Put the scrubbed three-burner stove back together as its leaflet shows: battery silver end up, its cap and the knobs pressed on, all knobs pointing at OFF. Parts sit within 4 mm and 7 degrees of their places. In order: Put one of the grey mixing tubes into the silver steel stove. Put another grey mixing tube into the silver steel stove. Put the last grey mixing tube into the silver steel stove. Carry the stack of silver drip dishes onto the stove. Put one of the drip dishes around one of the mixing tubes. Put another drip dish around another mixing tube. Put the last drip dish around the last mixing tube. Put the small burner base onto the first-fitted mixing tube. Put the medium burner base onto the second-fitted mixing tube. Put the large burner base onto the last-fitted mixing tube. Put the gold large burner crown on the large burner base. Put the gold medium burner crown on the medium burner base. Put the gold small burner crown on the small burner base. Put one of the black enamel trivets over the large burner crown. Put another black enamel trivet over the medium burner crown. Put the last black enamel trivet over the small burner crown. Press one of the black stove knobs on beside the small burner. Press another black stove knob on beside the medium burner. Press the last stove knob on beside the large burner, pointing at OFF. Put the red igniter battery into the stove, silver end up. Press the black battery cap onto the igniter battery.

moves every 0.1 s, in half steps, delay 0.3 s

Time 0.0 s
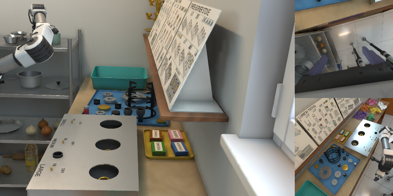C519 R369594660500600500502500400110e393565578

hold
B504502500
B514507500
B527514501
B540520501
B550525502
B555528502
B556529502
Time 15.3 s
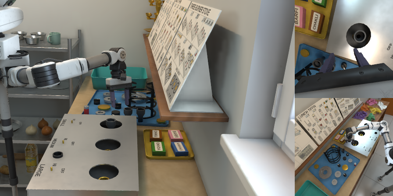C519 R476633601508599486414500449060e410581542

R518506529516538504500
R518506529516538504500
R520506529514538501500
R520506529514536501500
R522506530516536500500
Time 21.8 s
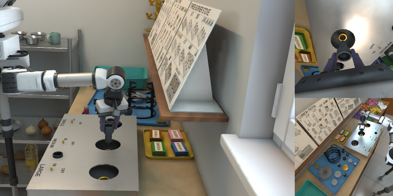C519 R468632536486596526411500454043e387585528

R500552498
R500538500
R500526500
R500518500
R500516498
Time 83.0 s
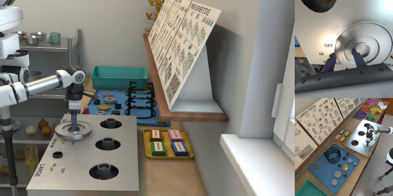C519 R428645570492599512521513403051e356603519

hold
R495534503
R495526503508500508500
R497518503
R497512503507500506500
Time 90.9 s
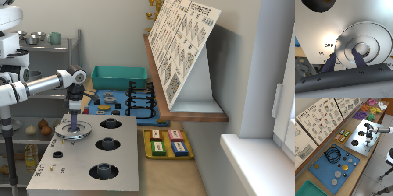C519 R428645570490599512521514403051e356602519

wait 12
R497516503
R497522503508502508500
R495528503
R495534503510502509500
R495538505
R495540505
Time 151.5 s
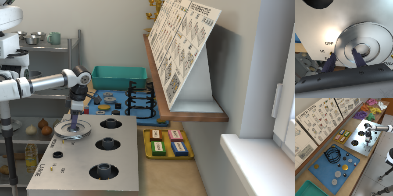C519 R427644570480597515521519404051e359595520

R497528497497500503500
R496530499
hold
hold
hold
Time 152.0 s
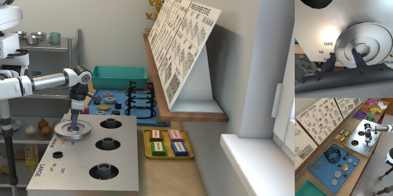C519 R427644570479597509521514403051e361594520

hold
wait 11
R496530499498500501500
R498530500494500499500
hold
R498530500
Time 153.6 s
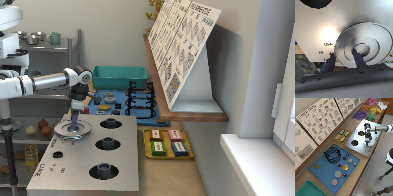C519 R427644570479597508521513403051e361593520

R496528499501500502500
hold
hold
hold
hold
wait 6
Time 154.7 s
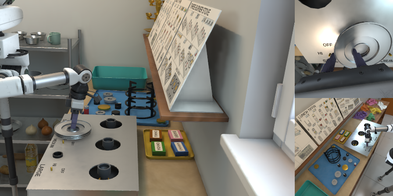C519 R427645570480598504521509403051e362592520

hold
R498528500
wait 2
R499530498500500502500
R498530500498500501500
hold
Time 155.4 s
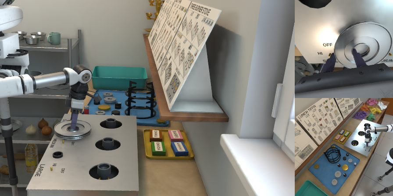C519 R427645570481598503521507403051e362592520

hold
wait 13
R492522498501500502500
R488518497
R488512497
R490508498501500504500
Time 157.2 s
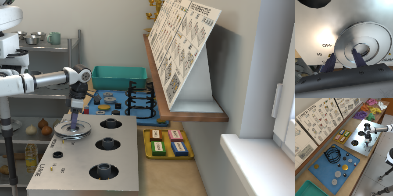C519 R427645570482598500521504402051e362591520

R494506499
hold
hold
R498506501502502500510
R498506501502502500509
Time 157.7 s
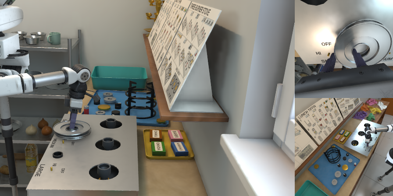C519 R425645570482598499522503403051e361590520

hold
R498506500500500502500
R498494500
R500472500
R503458503501506496500
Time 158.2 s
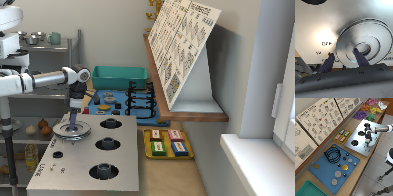C519 R425645570482598500522504402060e361590520

R507464506500516490500
R511476507500524484500
R510480509498528483500
R512482509498526483500
R512484509497522485500
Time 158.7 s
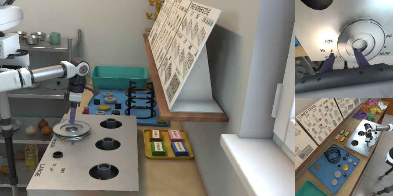C519 R426638571486599501515503401060e360587521

R511488507496516489500
hold
hold
hold
R500522498500502498482
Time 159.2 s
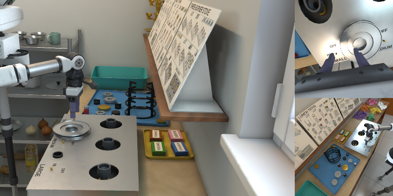C519 R429634573498600499496499400060e357585521

R501544496
R501550496502502499500
R500540498
R500522500
hold
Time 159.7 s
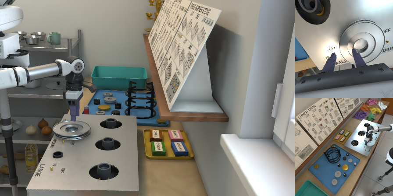C519 R429639572499600500495500400043e356586521

hold
hold
R500500500500500500460
R500500500500500500460
R500500500500500500460
R500500500500500500460
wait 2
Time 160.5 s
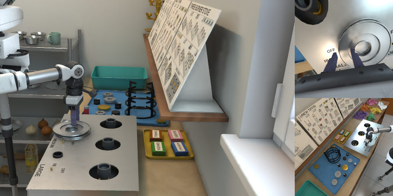C519 R429643572500600500495500400041e356590520

R500486500
R502460500
R513438507
R528428521
R551442537
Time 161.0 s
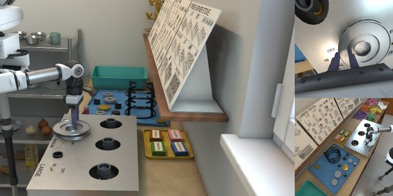C519 R429641572499600501495501400026e356589520

R570470550
R583492559
R586500562
R584500561
R585498559500500498500
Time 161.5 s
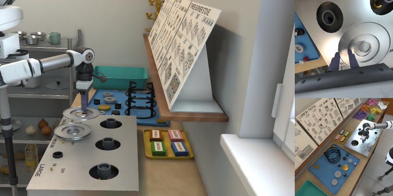C519 R441628580499600500495500400026e368581523

R579510556e585492541
R572528550
R553544537
R528552519
R509542506
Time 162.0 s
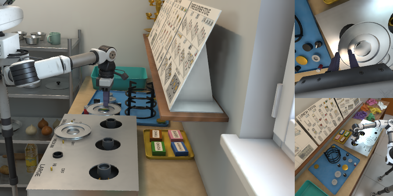C519 R462630595499600500495500400026e394578532

R502522500
R500504500502500500500
hold
R500500498500500500500
R500500500
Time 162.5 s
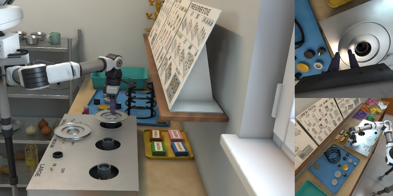C519 R467639599500600500495500400026e402582536

R500504500
R500522498498500500500
R501540496
R500540498498500500500
R500530500498500500500
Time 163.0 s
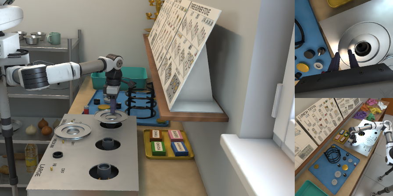C519 R467639599500600501495501400026e402582536

R500522500
R500518500
R500512500
hold
hold
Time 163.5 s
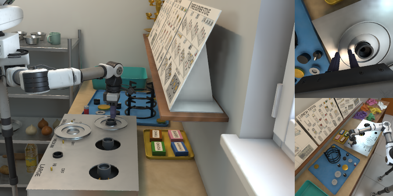C519 R467648598500600500495500400026e403586536

R500506500500500502520
hold
hold
hold
R500506502
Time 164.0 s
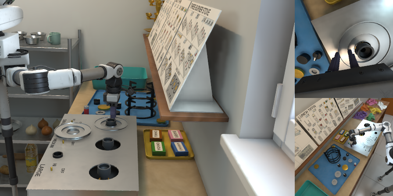C519 R467648598499600500495500400026e403586535

hold
R499490504
R499464504
R495432497
R484410488502500499500
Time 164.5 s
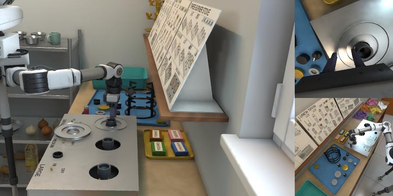C519 R467648598499600500494500400046e403586535

R465418473504500499500
R443448455504500499500
R426476439504500501500
R417492433504500501500
R415500432506500501500
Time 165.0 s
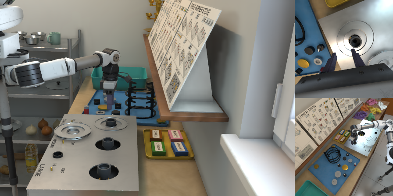C519 R463631595500600502495502400046e398579534

R415502432
R417506433504500501500
R421512436504498499500
R436526448
R460540468502500500500e442526494
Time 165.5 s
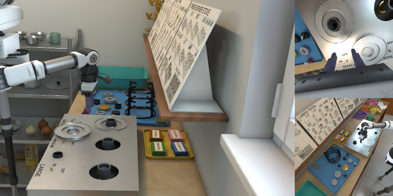C519 R442629578500600505495505400046e372582523

R482540488
R495522497
hold
hold
hold
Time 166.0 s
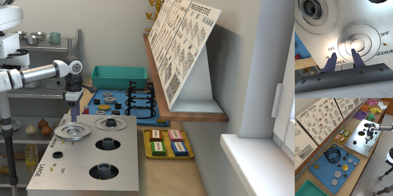C519 R430637569501600508495508400046e352590520

R500500500500500500516
hold
hold
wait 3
R502512500
R502534499501500502500
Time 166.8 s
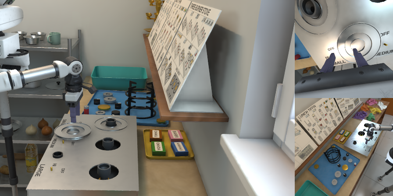C519 R430637569501600508495508400062e352590520

R502548499
R502544500
R500530500
R500514500
hold
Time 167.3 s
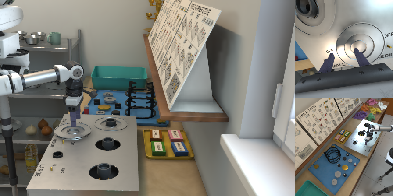C519 R431642569500600509495509400062e352593520

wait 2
R500500500500500500460
R500500500500500500460
R500500500500500500460
hold
R500500500500500500460
R500500500500500500490
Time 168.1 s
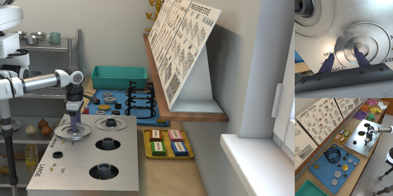C519 R431646569500600509495508400062e352595519

R500502500502500500490
R500508502504500499490
R500516502506500499500
R500520502508500500500
R499526504510500500500
R499530504512500501500
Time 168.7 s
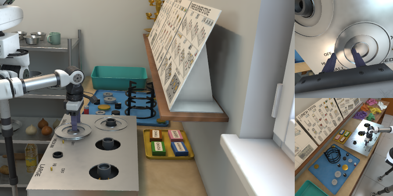C519 R431646569500600509495509400049e352595519

R501534504512500501500
R501536504514500501500
R501538504
hold
R501534504
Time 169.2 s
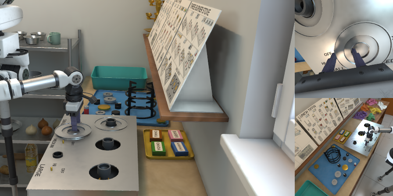C519 R431646569501599511495511401049e351597519

R499528504
R499520504510500500500
R500512502
R500508502508500502500
hold
hold
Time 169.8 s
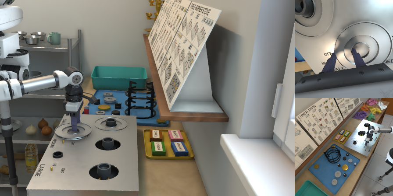C519 R431646569501599512495512401049e351597519

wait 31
R501516502508502500500
R501524502
R501530504510500500500
R501536504
R501540504512500501500
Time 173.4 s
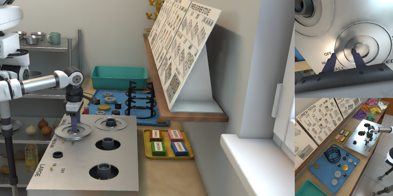C519 R431646569500599512495512401049e351597519

R501542504
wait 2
R501534504510500500500
R501528504
R501520502508500502500
R501514502
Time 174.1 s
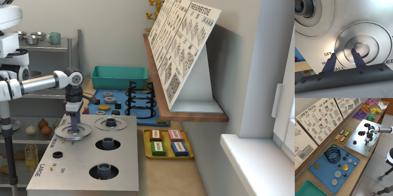C519 R431646569501599513495513401049e351597519

R501512502
hold
hold
hold
hold
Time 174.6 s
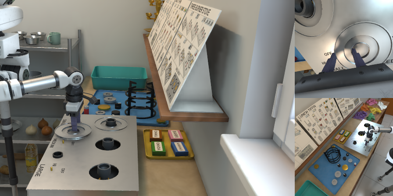C519 R431646569500599513495513401049e351597519

hold
hold
hold
R500512502506500501500
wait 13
R500512502505500503500
hold
hold
R500512502506500501500
hold
hold
hold
hold
hold
hold
R500512502505500503500
hold
hold
hold
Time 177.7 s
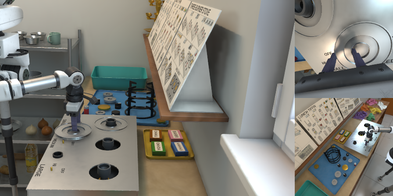C519 R431646569499599513495513401049e352597519

hold
R500518502507500504500
R499524504509500504500
R499530504
R499536504511500505500
R499540504
R499542504
hold
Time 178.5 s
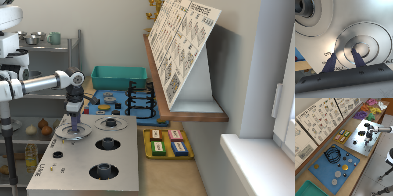C519 R431646569498599513495513401049e353597519

hold
R499536504
R499528504509500504500
R499520504507500504500
R500514502505500503500
R500512502
hold
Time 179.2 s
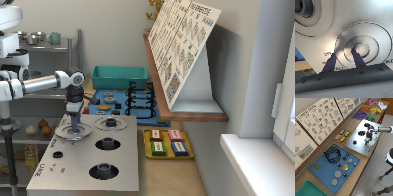C519 R431646569498599513495513401049e353597519

R500512502506500501500
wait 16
R500512502505500503500
hold
hold
hold
hold
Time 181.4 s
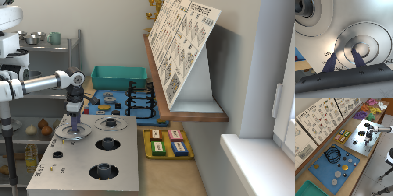C519 R431646569498599513495513401049e353597519

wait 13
R499518504507500504500
R499524504
R499530504509500504500
R499536504
R499540504511500505500
R499542506
hold
hold
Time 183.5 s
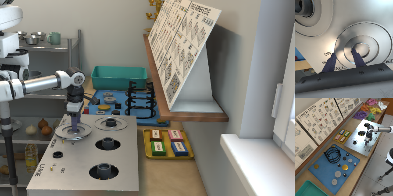C519 R431646569497599513495513401049e353597519

R497536503509500504500
R497528503
R497520503507500504500
R499514504505500503500
R500512502
hold
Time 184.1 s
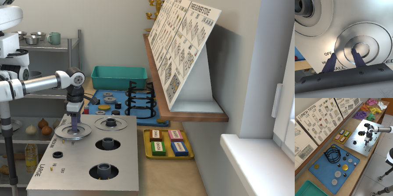C519 R431646569497599514495513401049e353597519

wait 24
R498512501505500503500
hold
hold
hold
hold
hold
hold
hold
hold
hold
hold
R497518503507500504500
R497524503
R497530503509500504500
R497536503
R497540505511500505500
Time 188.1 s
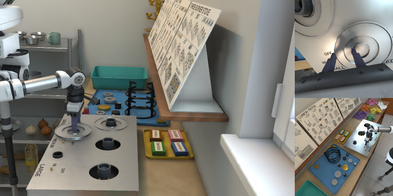C519 R431646569497599514495513401049e353597519

R497542505
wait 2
R497536503
R497528503509500506500
R497520503507500504500
R497514503
